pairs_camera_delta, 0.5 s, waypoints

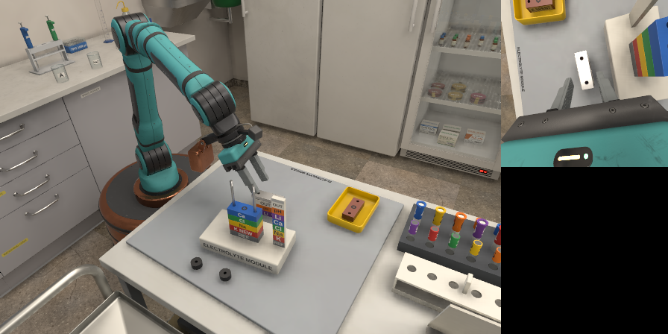R 21 39 890, 47 82 32, -45 54 -71, 44. Camera 649, -7 -81 -58

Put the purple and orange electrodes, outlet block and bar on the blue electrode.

position x=+6 y=+58 z=+41
